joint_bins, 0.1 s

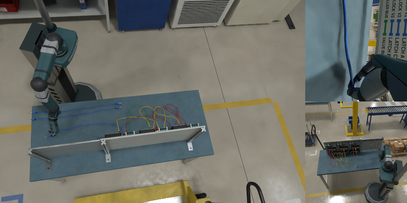R joints 86 84 97 -57 -60, 81 -554 909, -48 -53 -70, 74 -67 0, 1, tips 14 35 124, 16 58 125, 6 44 67. Torso joints 936. Base. Camera 773 -864 2802, 3 38 -92, 98 19 11

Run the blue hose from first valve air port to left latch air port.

128 123 133 128 128 0 128 128 128 128 128 128 128 128 128 128 128 128 128
